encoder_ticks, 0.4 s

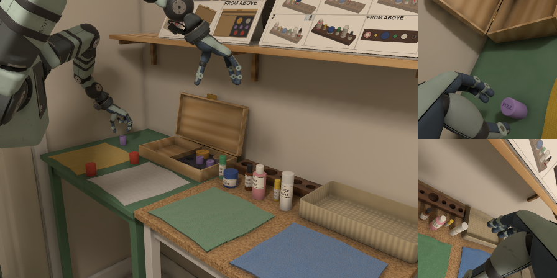R joints 152 13 42 95 46 -21 -10, 555 -108 1177, 0 0 -100, 100 0 0, 81, tips 13 -10 103, 18 89 104, 3 90 105, -11 90 102. L joints 118 49 -54 86 -60 6 -42, 342 595 857, 1 0 -100, -100 -7 -1, 42, tips 12 -12 104, 20 -66 105, 5 -67 105, -8 -34 55. Torso joints 755. Base. Camera 280 -1015 1339, 26 91 -32, 96 -27 1
3774,2197,2525,3128,2575,1814,1929,81,13,-10,103,18,89,104,3,90,105,-11,90,102,3389,2602,1428,3024,1368,2116,1567,42,12,-12,104,20,-66,105,5,-67,105,-8,-34,55,755,0,0,2048

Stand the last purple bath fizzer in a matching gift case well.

3774,2197,2525,3129,2575,1814,1930,81,13,-10,103,18,89,104,3,90,105,-11,90,102,3331,2617,1505,3010,1402,2141,1559,30,13,-19,104,20,-62,105,5,-62,105,-8,-34,55,755,0,0,2048
